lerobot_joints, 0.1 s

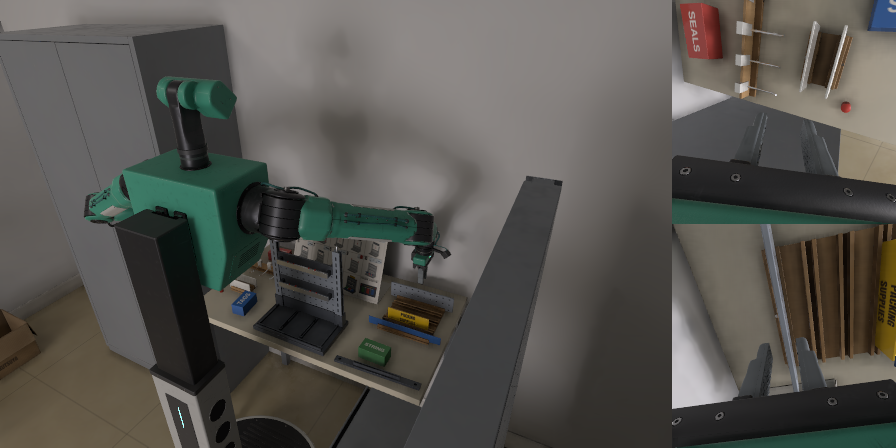R joints 68 40 -101 54 90 -59 -75, 680 -426 129, 0 0 -100, -100 -1 0, 26. L joints 10 64 -44 121 34 -64 -38, 447 349 185, 35 -1 -94, -94 2 -35, 36. Torso joints 871. Base. Camera -706 -856 1149, 76 44 -48, 49 -87 -4
{"right_j1.pos": 67.6, "right_j2.pos": 40.1, "right_j3.pos": -100.7, "right_j4.pos": 54.1, "right_j5.pos": 90.4, "right_j6.pos": -59.4, "right_j7.pos": -74.8, "right_grip.pos": 24, "left_j1.pos": 10.0, "left_j2.pos": 64.4, "left_j3.pos": -44.3, "left_j4.pos": 120.8, "left_j5.pos": 34.1, "left_j6.pos": -64.4, "left_j7.pos": -38.2, "left_grip.pos": 33, "t1.pos": 871.0, "forward.pos": 0.0, "left.pos": 0.0, "turn_left.pos": 0.0}

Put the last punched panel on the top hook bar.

{"right_j1.pos": 65.4, "right_j2.pos": 37.7, "right_j3.pos": -100.8, "right_j4.pos": 49.5, "right_j5.pos": 91.6, "right_j6.pos": -57.5, "right_j7.pos": -77.2, "right_grip.pos": 24, "left_j1.pos": 10.0, "left_j2.pos": 64.3, "left_j3.pos": -44.3, "left_j4.pos": 120.8, "left_j5.pos": 34.1, "left_j6.pos": -64.4, "left_j7.pos": -38.2, "left_grip.pos": 33, "t1.pos": 871.5, "forward.pos": 0.0, "left.pos": 0.0, "turn_left.pos": 0.0}
